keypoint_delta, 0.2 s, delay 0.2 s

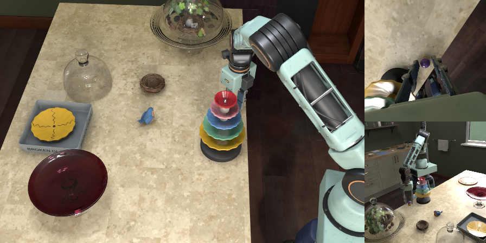R 166 1104 990, 0 100 0, 76 0 64, 41. Base. Camera 1143, 0 77 64, 100 0 0

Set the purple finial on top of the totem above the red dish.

R500500500515500512485500487
